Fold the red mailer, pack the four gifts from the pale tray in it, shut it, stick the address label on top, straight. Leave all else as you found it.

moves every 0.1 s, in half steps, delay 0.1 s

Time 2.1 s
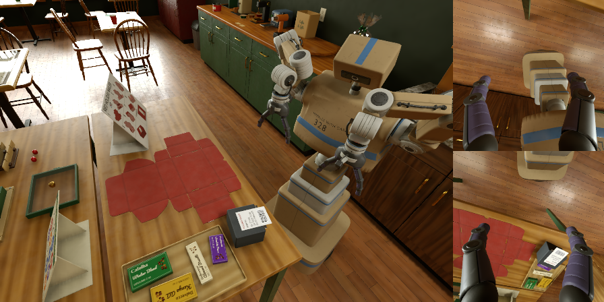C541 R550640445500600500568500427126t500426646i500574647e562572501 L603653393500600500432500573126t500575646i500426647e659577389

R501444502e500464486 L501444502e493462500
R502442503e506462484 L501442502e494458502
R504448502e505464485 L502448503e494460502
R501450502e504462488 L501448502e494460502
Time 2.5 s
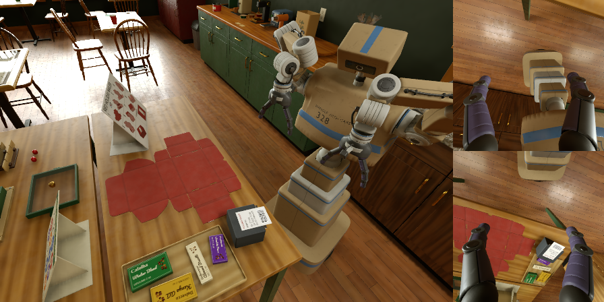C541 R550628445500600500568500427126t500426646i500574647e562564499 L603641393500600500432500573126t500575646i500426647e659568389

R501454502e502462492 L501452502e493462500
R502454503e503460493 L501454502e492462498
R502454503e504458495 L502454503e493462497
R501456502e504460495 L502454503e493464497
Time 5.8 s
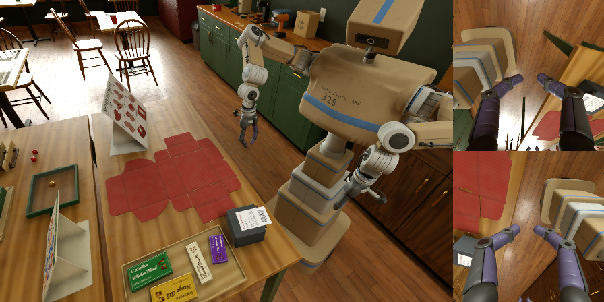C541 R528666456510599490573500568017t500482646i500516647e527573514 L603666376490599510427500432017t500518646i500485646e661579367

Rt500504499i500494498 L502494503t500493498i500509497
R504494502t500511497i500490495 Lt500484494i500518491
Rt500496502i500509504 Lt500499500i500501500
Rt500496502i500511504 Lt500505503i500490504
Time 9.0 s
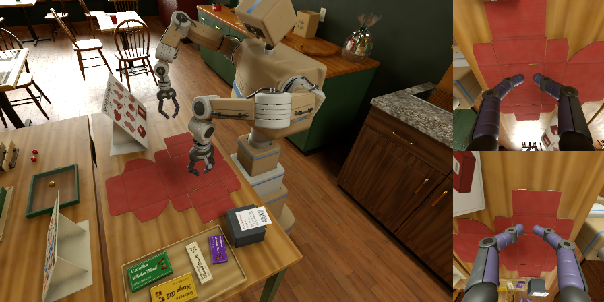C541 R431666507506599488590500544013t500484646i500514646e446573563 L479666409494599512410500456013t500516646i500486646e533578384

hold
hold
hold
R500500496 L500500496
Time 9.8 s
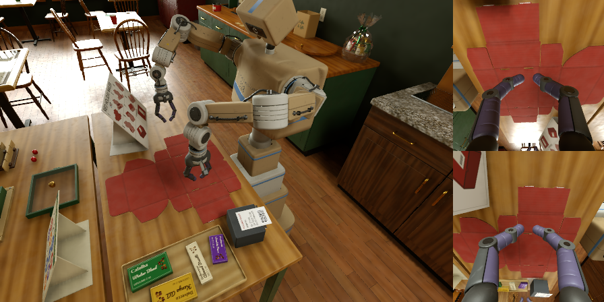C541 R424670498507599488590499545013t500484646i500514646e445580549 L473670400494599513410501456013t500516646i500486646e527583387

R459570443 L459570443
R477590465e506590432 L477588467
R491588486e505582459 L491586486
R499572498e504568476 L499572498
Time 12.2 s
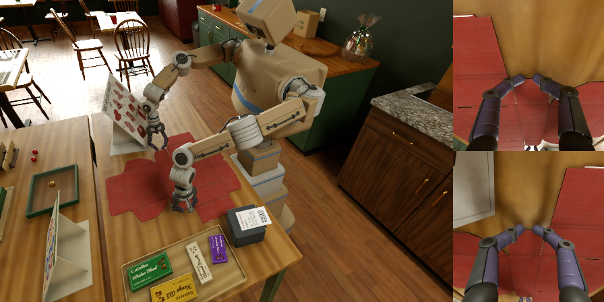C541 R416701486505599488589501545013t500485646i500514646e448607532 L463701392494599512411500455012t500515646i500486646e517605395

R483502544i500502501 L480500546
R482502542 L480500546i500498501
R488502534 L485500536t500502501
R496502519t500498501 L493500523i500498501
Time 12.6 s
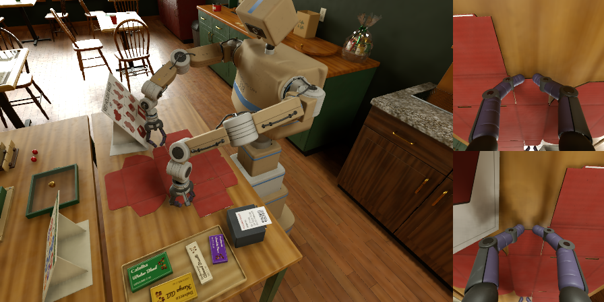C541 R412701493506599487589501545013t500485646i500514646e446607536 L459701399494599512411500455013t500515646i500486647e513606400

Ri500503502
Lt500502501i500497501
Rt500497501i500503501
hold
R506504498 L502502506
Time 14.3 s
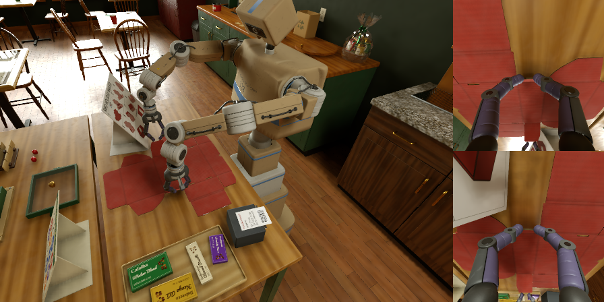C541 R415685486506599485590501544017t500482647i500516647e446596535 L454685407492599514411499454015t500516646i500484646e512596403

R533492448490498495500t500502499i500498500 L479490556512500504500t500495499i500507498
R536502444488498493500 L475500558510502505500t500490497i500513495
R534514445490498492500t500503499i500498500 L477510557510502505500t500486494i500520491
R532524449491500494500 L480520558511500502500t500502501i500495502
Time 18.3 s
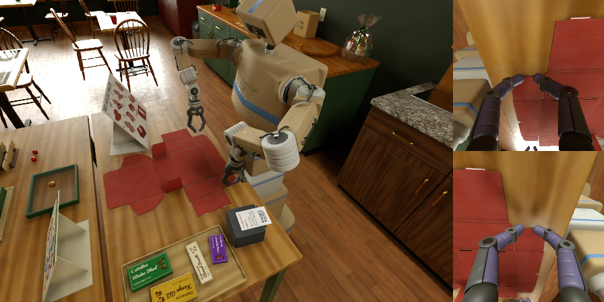C541 R462699520507599488589499545014t500484646i500515647e441606573 L510699424494599512411500455014t500516646i500485647e540607375

R507514493 L499514510
R509502487 L496504517500500500500
R509498487 L495496515i500499500
R505490492 L498488508
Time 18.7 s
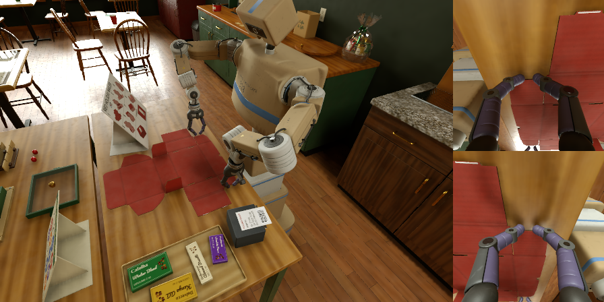C541 R463701519506599488589500545012t500486646i500514646e441607571 L509701425494599512411500455013t500515646i500486647e538608376

R506478491 L498478508
R508468490t500498500i500501500 L498468511
R509458485 L495458518e487466506
R512454478 L491454523e484464508
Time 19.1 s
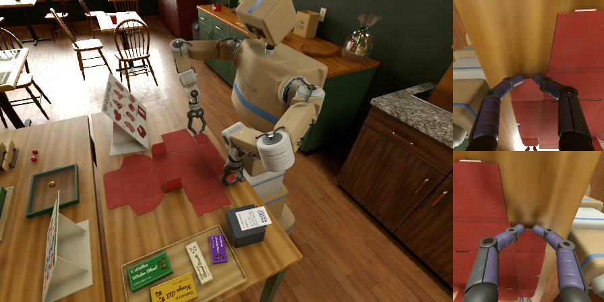C541 R463697518506599489590499544013t500485646i500514646e440603570 L509697426494599511411500454013t500515646i500485647e537604376

R517452470t500498501 L486452530504502502500t500501500
R520456464493498497500 L483456537506502501500
R523460457491498496500 L479460544509502504500
R527468452490498495500t500498502 L477468550509502504500
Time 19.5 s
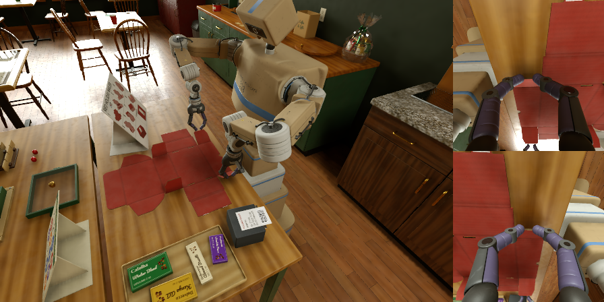C541 R465688514506599487590500545013t500485645i500515646e440598567 L507687430493599513411500455014t500515646i500485646e534598378

R529478448490500495500i500501501 L477478553510500505500
R529488446491500494500t500497502 L475488554510500505500
R529502446491498494500i500501502e498508463 L474500557510502505500
R531512445488498493500e499518465 L474510557510502505500
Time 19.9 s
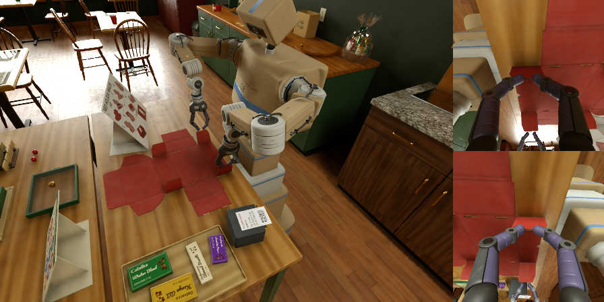C541 R470682503509598480589500545013t500486645i500515646e440596560 L502682441490598519411500455014t500515645i500485646e529597382

R529524448490500495500t500496502 L477522553510500505500
R526534455492500495500t500496502 L477530550509500504500t500502501
R526534455491500494500i500500499 L479534549509500504500t500501501
R525538461491500496500i500499499 L483538544509500506500
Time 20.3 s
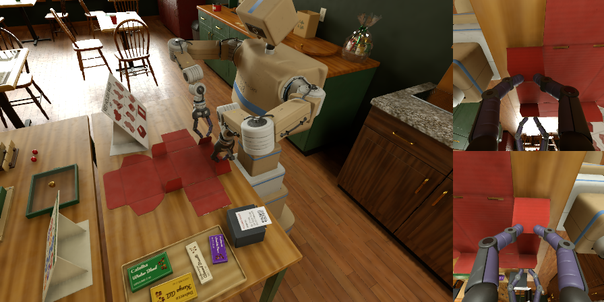C541 R476687492514596474589499545017t500483647i500516648e441603553 L496687451487596526411500455015t500516646i500485647e523604387

R522544467492500498500 L488546536508500505500
R517546475494500499500t500501500 L488548526505500504500
R511542484t500501499 L492542517
R506534491 L496532512
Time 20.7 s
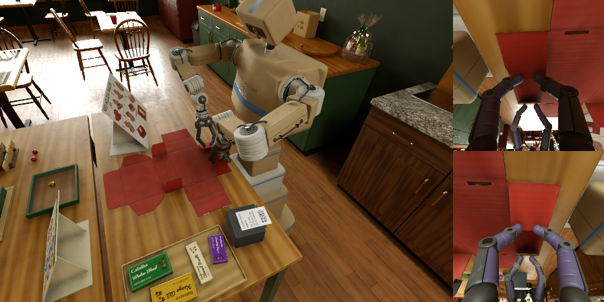C541 R479697486516594470589499545016t500482647i500515647e442612549 L493697458485594530410500455015t500516647i500485647e522613390

R505518497t500501499 L500518507t500499500
R506510498 L503506505
R502472506 L506470498e500474493
R495428515502500499500 L509428487501500497500i500500501e503438486
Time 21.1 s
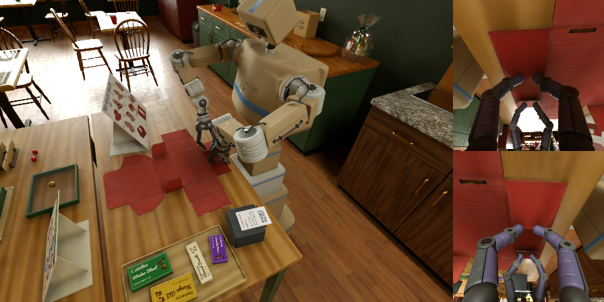C541 R479698485515594470589500545015t500483646i500515646e442611549 L492698459484594530411499455014t500516646i500485646e521612390

R480402525504500502500 L508402469496500498500
R467404533507500503500e493416533 L508402452492500495500e510450486
R443428541509500504500 L500428429490500495500e534436471
R422454549513500506500 L491456408488500493500
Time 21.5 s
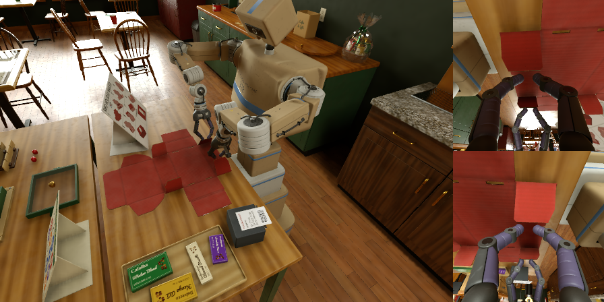C541 R474680490513595472589501545015t500484646i500515647e441596556 L493680451486595527411499455014t500515647i500485647e526598385

R410470552516500506500 L486470395487500491500
R407478555516500506500 L489476393487500491500
R409486555513500506500 L492484394486500492500
R412492559512500507500 L495492394487500494500
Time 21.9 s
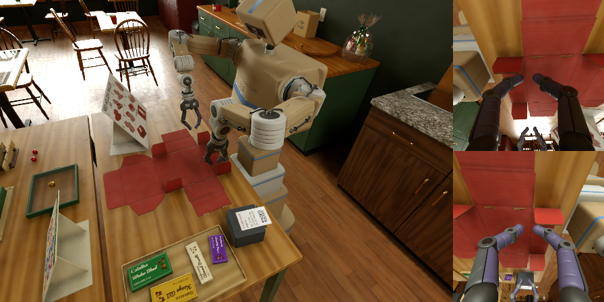C541 R455675501510598482589500545015t500484646i500515647e441590566 L491675429491598519411500455014t500515647i500485647e534591379

R418502564510500505500 L501502397491500496500
R424514570e504500540 L510514396493500497500
R427524575504500502500 L516524395
R433530573 L520532402
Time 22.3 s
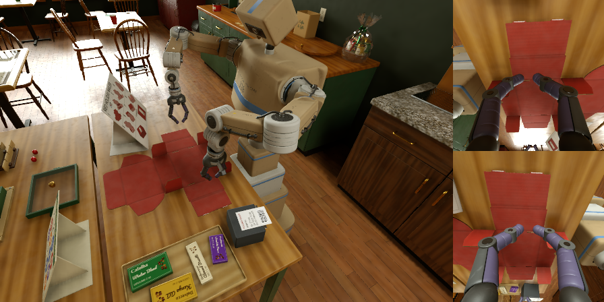C541 R437677515508599487589499545015t500484646i500515647e442590575 L491677407494599513411501455014t500515647i500485647e542592374

R443548567 L519548414
R453562556 L517562430
R474570533 L510568460
R491562513 L505562485e489528502
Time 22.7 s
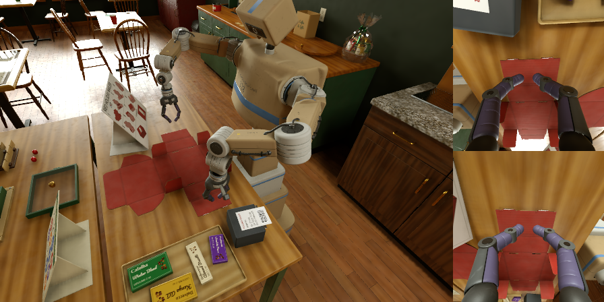C541 R426688528508599488589499545015t500484646i500515647e442597581 L495688390494599513411501455014t500515647i500485647e547598371

R501536502 L502538499
R503512501
hold
hold
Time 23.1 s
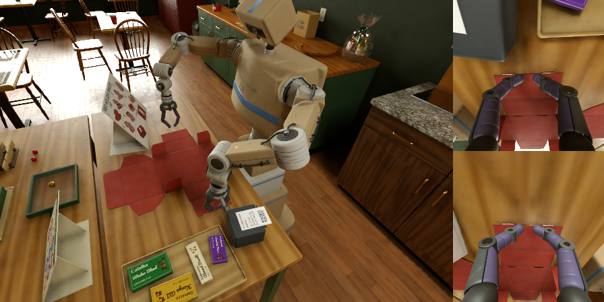C541 R425695528507599488589499545015t500484646i500515647e442600580 L495695390494599513411501455014t500515647i500485647e546600372

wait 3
L501498502
hold
hold
R504514500498500501500 L503512501
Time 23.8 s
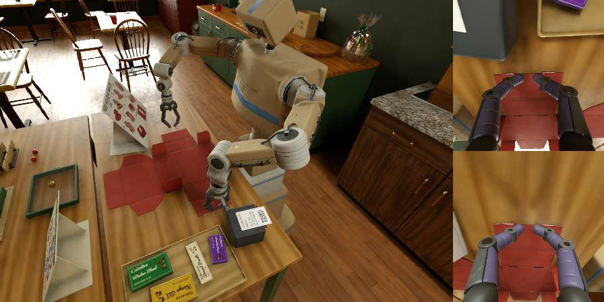C541 R425695528507599488589499545015t500484646i500515647e442600580 L494695390494599513411500455014t500515647i500485647e546600372

R505528497 L506528501
R505532497 L504532502498500501500
R504524495 L500526504
R506514491 L498514508
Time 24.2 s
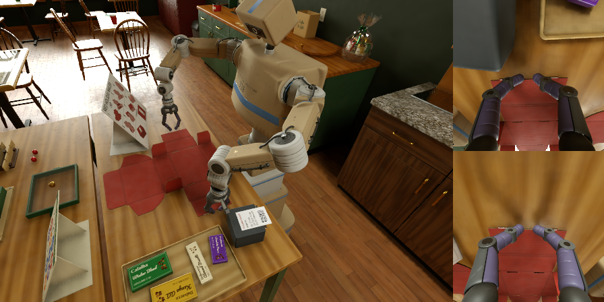C541 R426701527506599487589500545015t500484646i500515647e441604579 L495701390494599512411500455014t500515647i500485647e545604372

R509502487 L495504515
R510496489 L497496514t500501500
R507490493 L498488511
R507478493 L498478511i500499500
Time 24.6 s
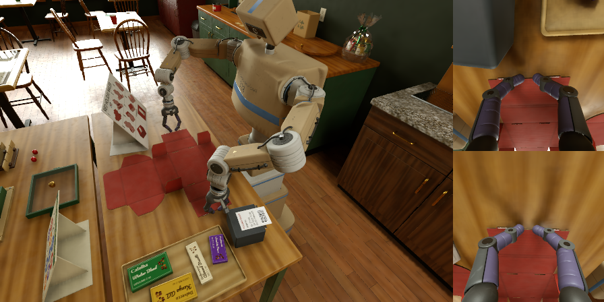C541 R426701526506599488590500544014t500484646i500515646e441604578 L494701391494599511411500455013t500515646i500485647e544604372

R508466490 L496466512t500501500
R511456484 L493458519
R514452477 L490452525
R517452468e497470481 L485452533i500499500
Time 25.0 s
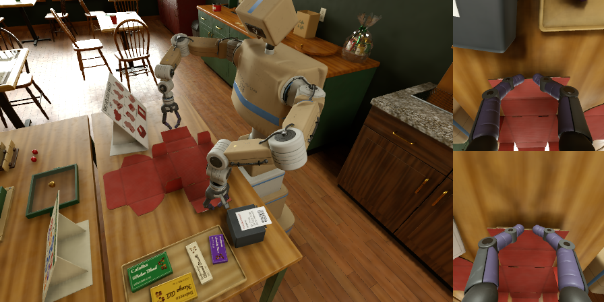C541 R427693525505599488590500544014t500484646i500515646e441600578 L494694392494599511411499454013t500516646i500486646e545600372

R520456461i500501501 L483454540
R524464456t500500501 L479462544
R525472453i500501501 L478472547
R525482453 L480482546
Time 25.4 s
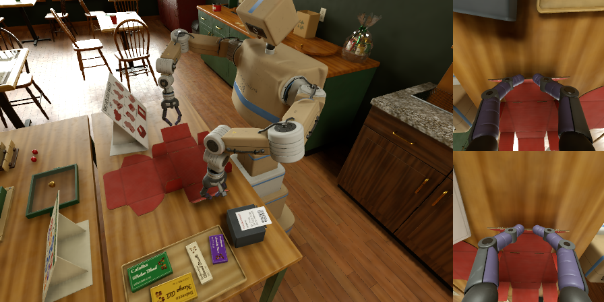C541 R430685518505599488590501544014t500485646i500515646e441594574 L490685399493599511411499454014t500515645i500485646e541596374

R522492460i500501501 L483492540
R510514489 L497512514i500499501
R496534517 L510532486
R488546534t500498501 L518544469i500500502
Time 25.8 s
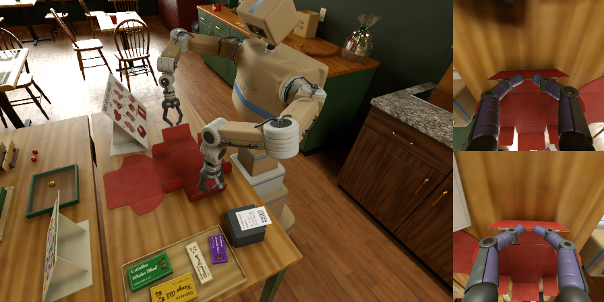C541 R431684516505599487590501544014t500486646i500516646e441594573 L489684401493599511411499455014t500515645i500484645e540596375

R486552537 L521550465
R486546535 L519544467t500502502
R489528531 L517528470503502501500e517508489
R492490524 L515490479
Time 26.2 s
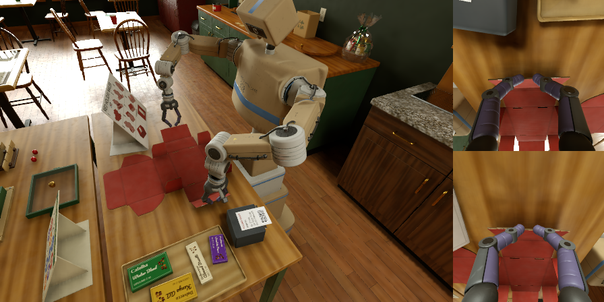C541 R427692524507599487589500545015t500485646i500516647e441598578 L493692393494599512411500455015t500516646i500484647e545599372

R496460519 L514458484
R500462512i500499500 L512462492t500499499i500501499
Rt500500499
Ri500499499
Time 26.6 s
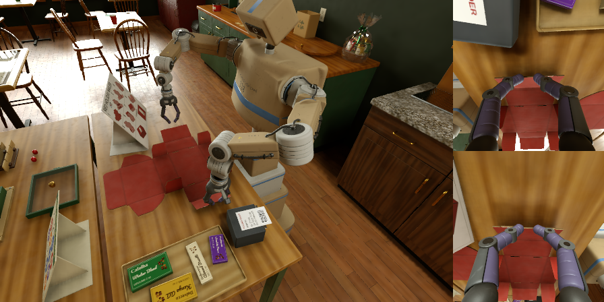C541 R426686527506599487589500545015t500484646i500515647e442595581 L495686390493599512411500455014t500516646i500485647e548596371

hold
R506492494t500495500i500506499 L498492508t500504500i500496500
R522466464t500483500i500518500 L486468537
R539440430501502502500 L470444569
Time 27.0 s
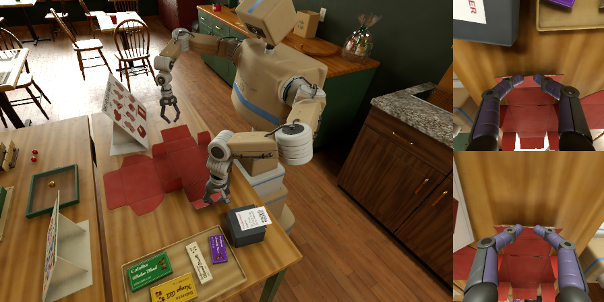C541 R428684524506599487589500545027t500478646i500521646e442594579 L493684393493599512411500455019t500518646i500483647e546595372

R547432411503512501500t500489500 L467434585500492500500i500498500
R550436404502524499500 L473436591501482497500
R549456410503544498500i500502500e502466413 L489452587503464493500e458464531
R544476420505560497500e508470412 L509472582505446492500e469470527
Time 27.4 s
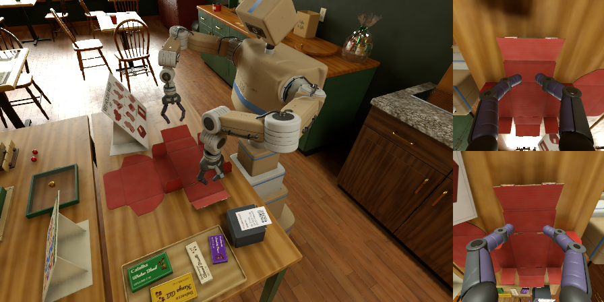C541 R437672505504599488596500529049t500467646i500532647e441587564 L487672411493599512417501444022t500519646i500481647e537588378

R538492433507570496500e508490416 L523488570505436492500
R533498441505572497500e511496424 L530496559505434492500
R531502445506572498500e515494427 L532500553505434492500e486492511
R529504446506572498500e518498427 L532502551505434492500e485490514
